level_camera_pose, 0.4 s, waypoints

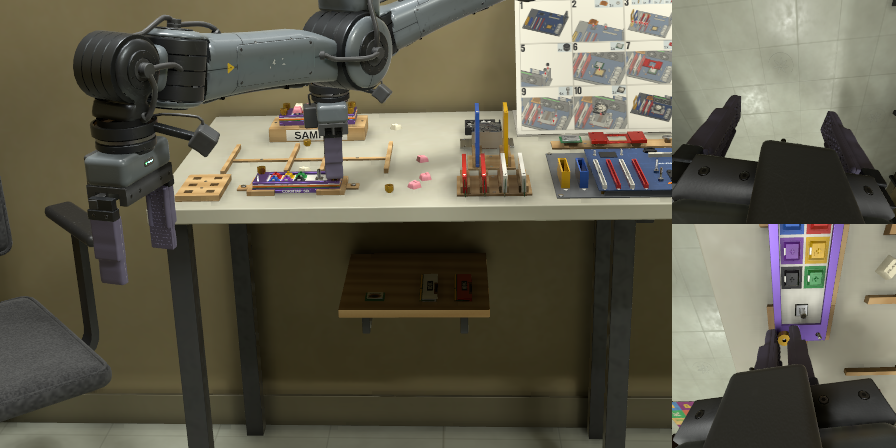R -31 576 1814, 0 100 0, -6 0 100, 13. L -236 447 1134, 0 100 0, 37 0 93, 94. Base. Camera 616, -2 35 94, 100 5 0
R492644703500600500494500600013 L441612534500600500537500593094 B500500500

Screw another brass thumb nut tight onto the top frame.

R492644703500600500568500573007
